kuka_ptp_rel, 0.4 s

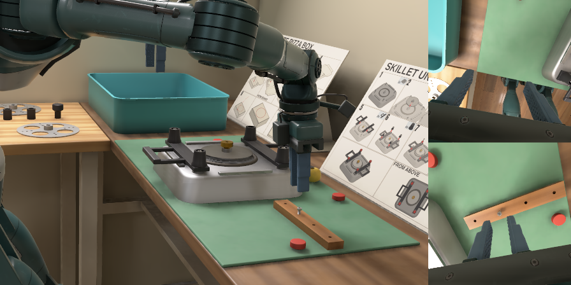R joints 87 48 -102 91 -97 72 -126, 515 -259 882, 10 -1 -100, -14 -99 0, 25. L joints 100 68 -94 116 -85 92 -132, 401 296 1011, 1 -1 -100, 0 -100 1, 80. Torso joints 405. Base. Camera -54 -1245 1241, 36 90 -25, 93 -36 6

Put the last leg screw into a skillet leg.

R: PTP_REL {A1 -1.51, A2 -1.83, A3 -3.34, A4 -2.90, A5 -0.48, A6 -4.53, A7 -0.31}
L: PTP_REL {A1 0.44, A2 -0.04, A3 0.30, A4 -0.06, A5 0.45, A6 0.55, A7 0.02}
SET_torso({t1 -4.1})
